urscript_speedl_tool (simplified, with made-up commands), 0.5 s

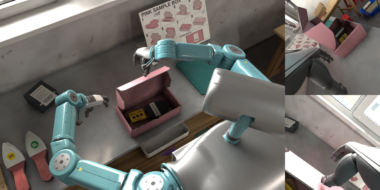R -7 880 744, -14 99 -4, -50 -4 86, 58, tips 15 10 124, 21 83 126, 4 83 125. L -214 1046 635, -9 98 15, -83 1 -56, 88, tips 15 4 125, 21 -97 126, 5 -101 126. Base. Camera 1931, 0 82 57, 100 0 0

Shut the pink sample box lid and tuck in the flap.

right: speedl(in_tool([-0.006, -0.081, 0.060, -0.05, 0.06, 0.00]), a=5)
right: rq_move(103)
right: set_thumb([0.000, -0.001, 0.002])
right: set_index([0.000, 0.000, 0.000])
right: set_middle([0.000, 0.000, 0.000])
left: speedl(in_tool([-0.004, -0.007, 0.004, 0.00, 0.00, 0.00]), a=5)
left: rq_move(27)
left: set_thumb([0.000, 0.001, 0.000])
left: set_index([0.000, 0.001, 0.000])
left: set_middle([0.000, 0.007, 0.000])
set_base([0.000, 0.000, 0.000])
